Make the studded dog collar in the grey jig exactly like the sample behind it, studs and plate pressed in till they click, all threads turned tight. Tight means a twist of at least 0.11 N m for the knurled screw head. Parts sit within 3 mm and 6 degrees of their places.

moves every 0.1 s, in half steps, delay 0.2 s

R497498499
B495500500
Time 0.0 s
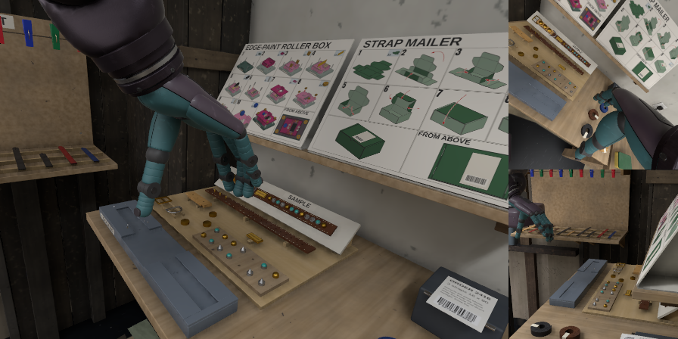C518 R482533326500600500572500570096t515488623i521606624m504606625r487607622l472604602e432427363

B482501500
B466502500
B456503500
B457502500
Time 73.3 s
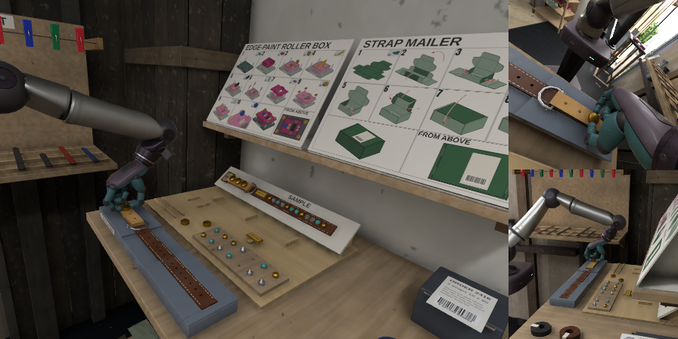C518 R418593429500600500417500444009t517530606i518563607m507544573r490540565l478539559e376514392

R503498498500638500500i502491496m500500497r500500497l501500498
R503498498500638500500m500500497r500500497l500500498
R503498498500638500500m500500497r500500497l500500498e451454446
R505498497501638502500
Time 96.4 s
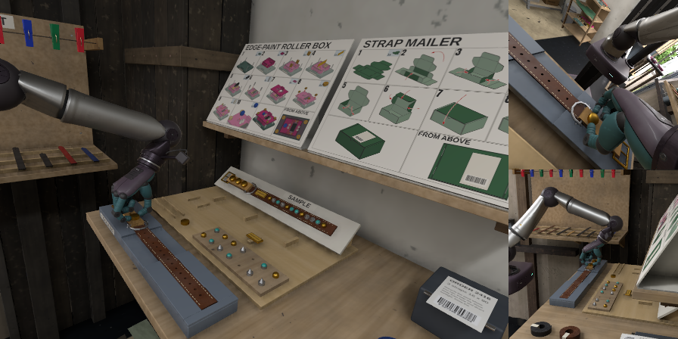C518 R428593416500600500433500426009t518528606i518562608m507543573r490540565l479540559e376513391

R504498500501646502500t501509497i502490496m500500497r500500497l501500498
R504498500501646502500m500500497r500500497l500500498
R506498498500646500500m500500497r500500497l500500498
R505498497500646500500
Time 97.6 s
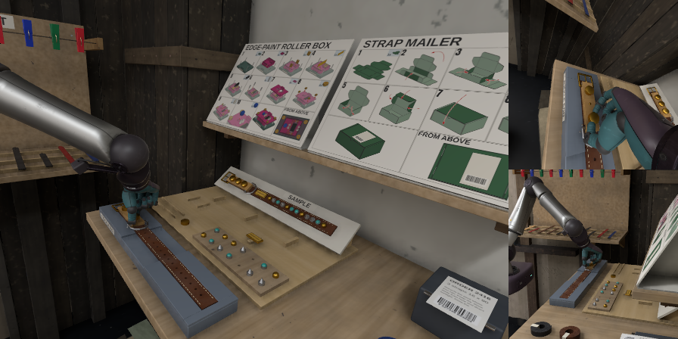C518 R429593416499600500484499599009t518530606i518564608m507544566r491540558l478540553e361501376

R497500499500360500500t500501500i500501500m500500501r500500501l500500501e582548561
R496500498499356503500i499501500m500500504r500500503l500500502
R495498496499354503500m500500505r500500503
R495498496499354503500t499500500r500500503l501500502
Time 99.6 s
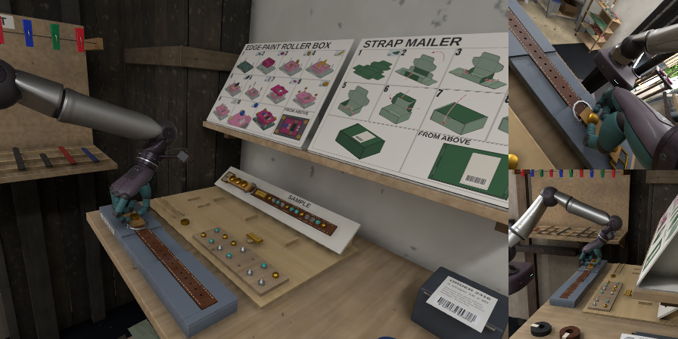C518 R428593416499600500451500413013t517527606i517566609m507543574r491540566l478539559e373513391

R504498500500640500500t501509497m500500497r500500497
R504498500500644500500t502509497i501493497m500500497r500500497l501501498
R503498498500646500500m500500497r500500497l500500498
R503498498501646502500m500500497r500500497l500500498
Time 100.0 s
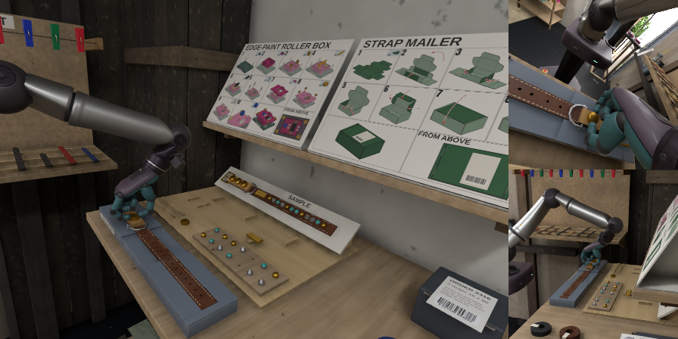C518 R428593417500600500411500455009t517530606i518563606m506543571r490540563l479539557e379514392

R503498498501648502500t501508497m500500497r500500497l500500498
R502498496501648502500e448458457
R502496496502648499500m500500497r500501498l500501498
R502498496502646499500
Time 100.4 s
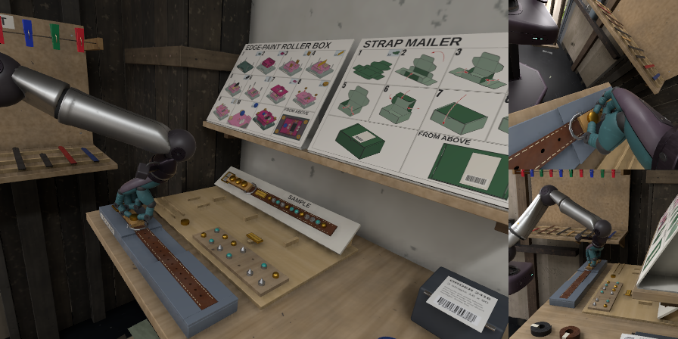C518 R429593417500600500407500536008t518530606i518563607m506544567r490540560l479540554e378510387

R501498494502638499500t501506497i501494498
R501498494501600502500t500502499i500498499m500500501l500499500
R501498494501548502500t500499500i500501500m500500502r500499501l500499501
R501498497500476500500t500497500i500502500
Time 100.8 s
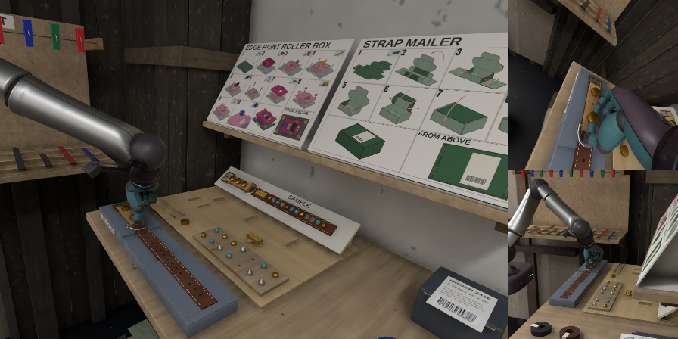C518 R429593417500600500463500593008t518530606i518563607m506544564r491541558l478541552e366502378

R500498500501416497500t500498500e557524537
R498500501502376499500
R497500499500360500500
R496500498501356502500
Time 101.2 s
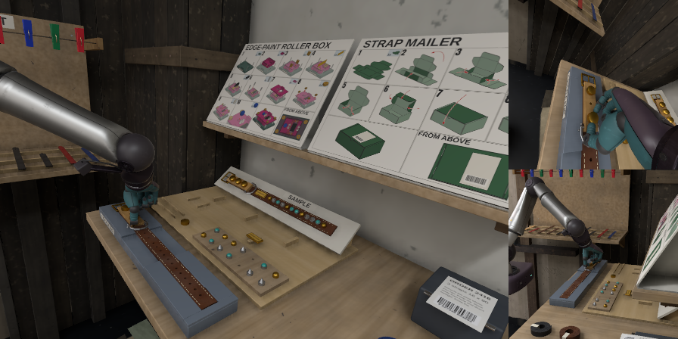C518 R429592417500600500466500594012t517528606i518565607m506544566r491540559l478540553e365502378

R495498496501356502500
R495498496501356502500
R497498495498356501500
R498500497498356501500
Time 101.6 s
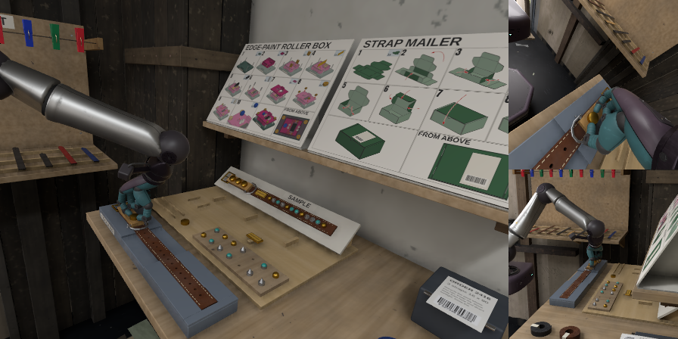C518 R429593417501600500408501540012t517528606i518566607m506544566r491540559l478540553e377509386

R498500497500356500500
R498498497500356500500
R497498495500362500500t500505500i500496500m500500508r499501507l501499506
R498498497498400501500t500504500
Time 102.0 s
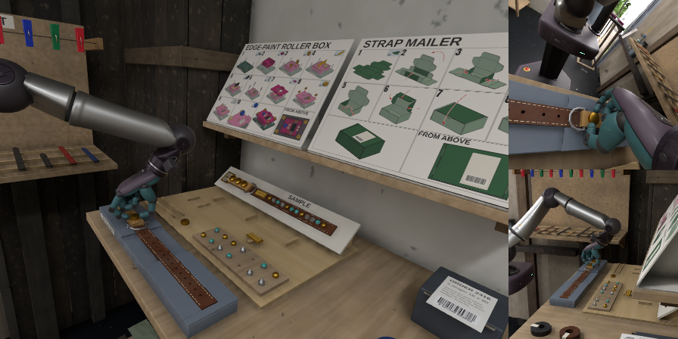C518 R428593416500600501409500459012t517528606i518566607m506544566r491540559l478540553e379514391

R498498497498454501500t500499500i500496501
R499500498500526500500t500502498i500499499
R500500500501586497500t500506497i501496497m500500498r500500498l500501499
R503500501499624498500t500510496i501493496m500500497r500500497l500500497
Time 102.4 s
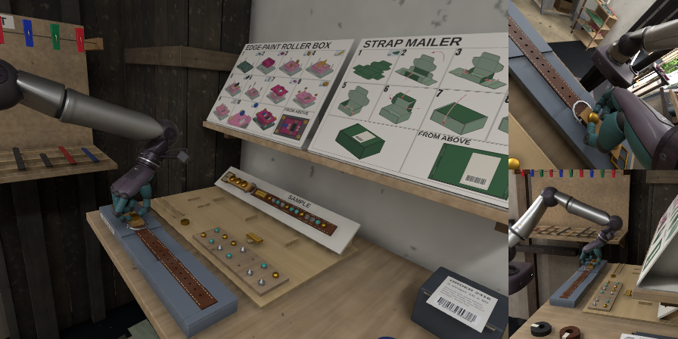C518 R428592416499600500449500414010t518529607i518563608m506543574r490540565l479539559e374513391

R503498498500640500500m500500497l501500497
R503498498501646502500t501509497i502491497m500500497r500500497l501501498
R503498498501648502500m500500497r500500497l501501498e503480479
R504498500501648502500m500500497l500500498
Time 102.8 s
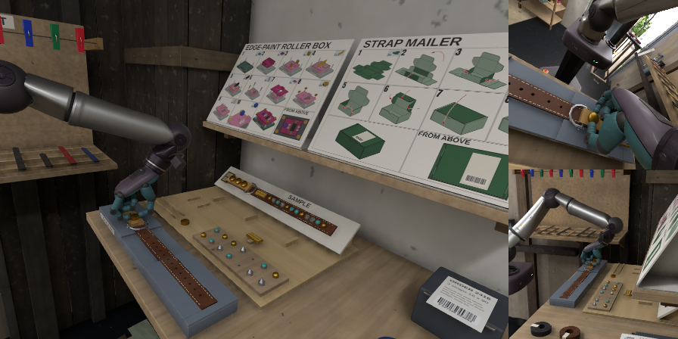C518 R428593417500600500411500455009t517530606i518563607m506543571r490540563l479539557e379514391

R505498497500648500500t502509496i501491496m500500497r500501497l500500498
R505498497500648500500
R505498497502648499500m500500497r500501497l500501498
R504498495502646499500e416454444
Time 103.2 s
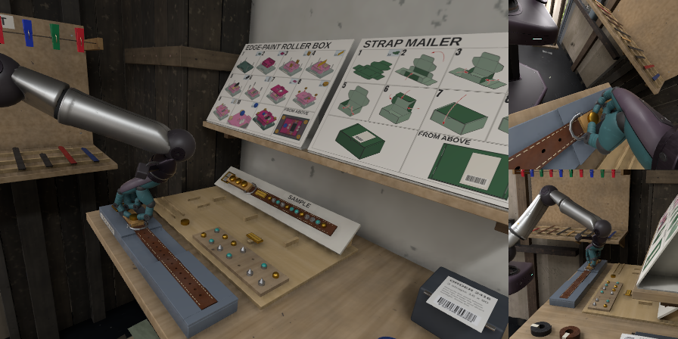C518 R429593417500600500407500536008t517530606i518563608m506544567r490541560l479540554e378510387

R503498493503638501500t500507497i501493497
R501498494501598502500t500502499i501498499m500500501r500500501l500500501
R501498494501546502500t500499500i500501500m500500502
R501498497500474500500t500497500i500503500
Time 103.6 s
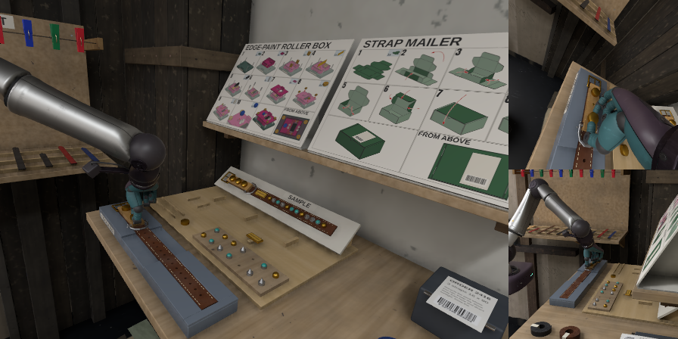C518 R429593417500600500464500593008t518530606i518563608m506544564r490542557l478541552e365502379

R500498500501414497500
R498500501501376497500
R497500499500360500500m500500502r500500502l501499502
R496500498501356502500m500500505r500499504l501498503e572550556
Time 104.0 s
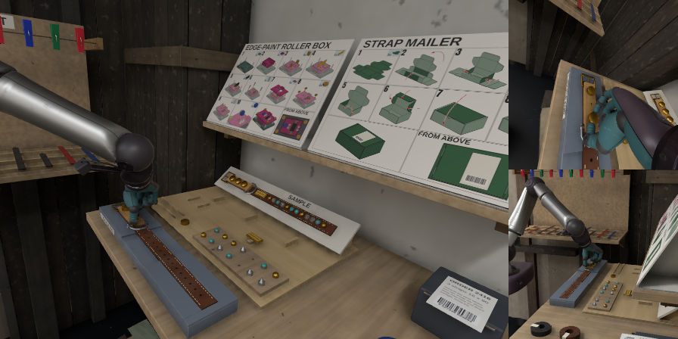C518 R429592416500600500466500594012t518528606i518566608m506544566r490541558l478541553e365502378

R497498495499354503500t499500500m500500506r500499504
R497498495499354503500m500500505r500499505l500499503
R495498496499354503500r500500502
R496498498501356502500r500500502
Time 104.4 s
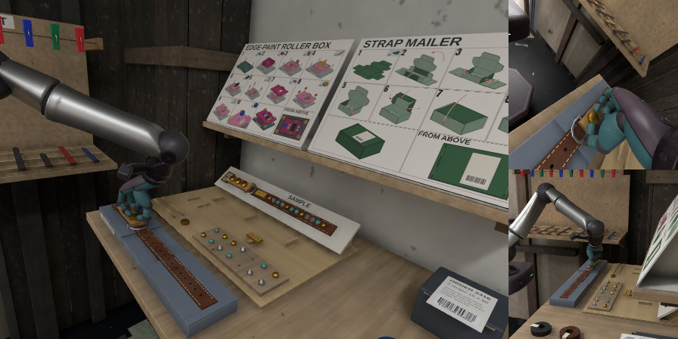C518 R429593417501600500408501540013t518527606i518566608m506543571r490540562l479539556e377509386

R496500498500356500500m500500501r500500502l500500502
R498498497500356500500
R497498495500364500500
R498498497498402501500
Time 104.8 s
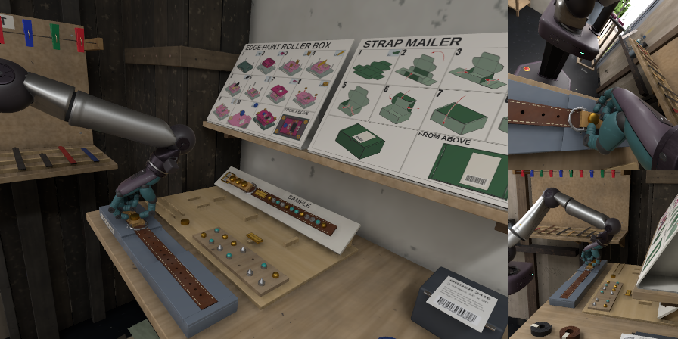C518 R428593416500600501409500459013t517527606i518566608m506543574r490540565l478538558e379514391

R500498496499446498500
R501500497499480498500
hold
hold
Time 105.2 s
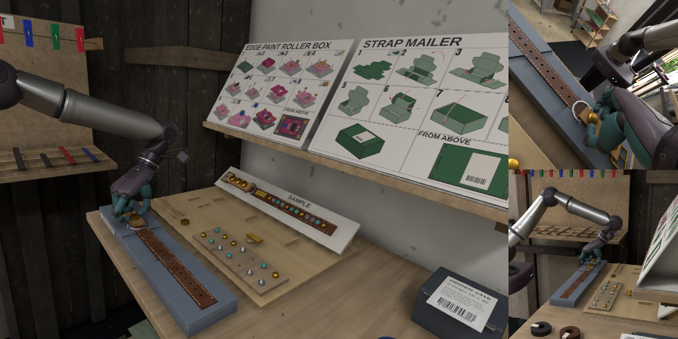C518 R428592416499600500450500414013t517527606i518566608m506543574r490540566l478538560e373513391

hold
Ri500495500
R501498497500508500500
R501498497500546500500i500495500
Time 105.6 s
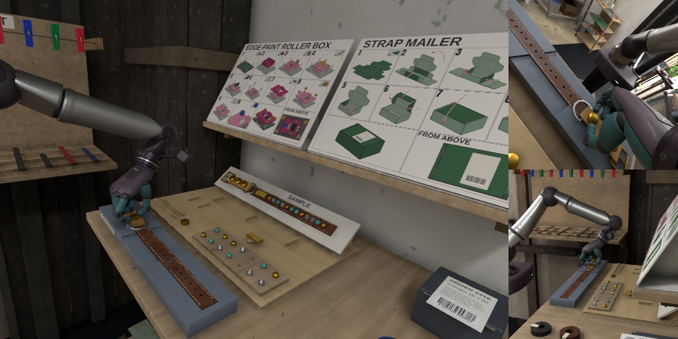C518 R428593416500600500452500412013t517527606i518566608m506543574r490540566l478538560e373513391

R502498499500592500500t500502499i500499499
R503500501500626500500t501506498i501496497m500500498r500500498l501501499
R503498501501640502500t501509497i501493496m500500497r500500497l501501497
R503498498501644502500t501509497i501491496m500500497r500500497
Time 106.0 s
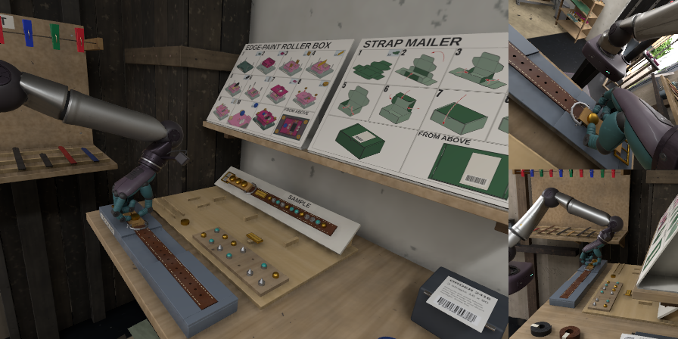C518 R428593416500600500428500431010t517528606i518563608m506543574r490540566l478539560e375514392

R503498498501646502500t501509497i502490496m500500497r500500497l501500497
R503498498501646502500m500500497r500500497
R503498498501646502500m500500497r500500497l500500498
R505498497503646501500m500500497r500500497l500500498e450458459
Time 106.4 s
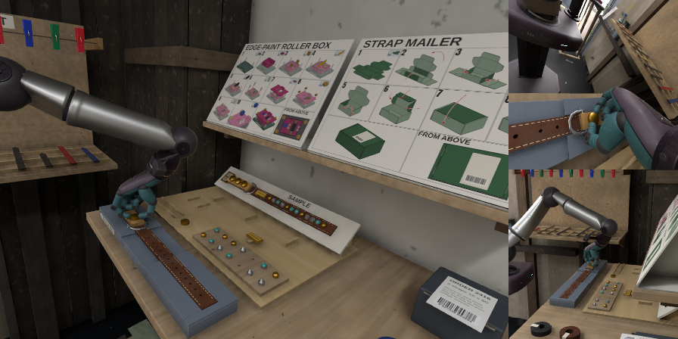C518 R428593417500600500400500506008t517530606i518563608m507543570r490540562l479539556e380513390

R505498497502646499500
R504498495500646500500m500500497r500501497l500501498
R503498493500638500500t501506497i501492496r500501498
R503498493501598502500t500502499i500497499m500500501r500500501l501500500
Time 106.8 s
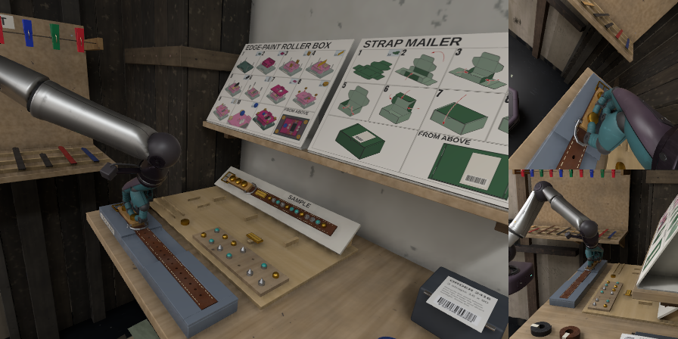C518 R429593417500600500437500578008t517530606i518563608m507543566r490540559l479539554e373506383

R501498494503546501500t500499500i500501500l500499501
R501500497500472500500t499496500i500503500
R500500500499414498500l500500501
R498500501499376498500e582540554
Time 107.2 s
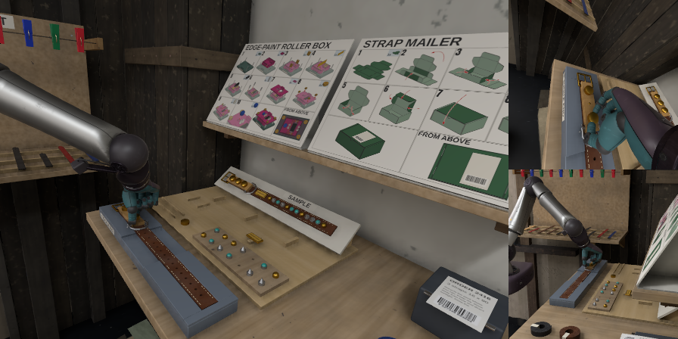C518 R429592416499600501483499599010t517529607i518565608m507543567r491540559l479539553e361501376

R497500499500360500500t500501500i500501500m500500502r500500502l500500502
R496498498501356502500m500500505l500499502
R495498496501354502500r500500502l501499502
R497498495499354503500r500500502l500500502
